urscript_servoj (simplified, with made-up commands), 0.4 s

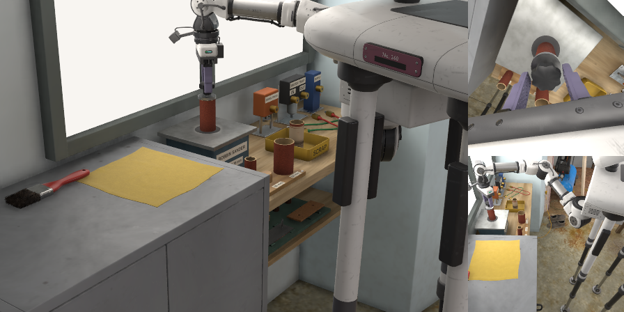R joints 33 118 -93 76 -63 94 157, 811 70 253, 0 -1 -100, 91 -42 1, 50. Torso joints 568. Base. Camera -844 1050 815, 78 -50 -37, -54 -84 0
servoj([0.5841, 2.0580, -1.6252, 1.3209, -1.0931, 1.6440, 2.7391])
rq_move(138)
set_torso([0.568])
set_base([0.000, 0.000, 0.0000])

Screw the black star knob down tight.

servoj([0.5841, 1.9822, -1.5301, 1.3174, -1.1813, 1.7105, 1.8501])
set_base([0.000, 0.000, -0.0001])
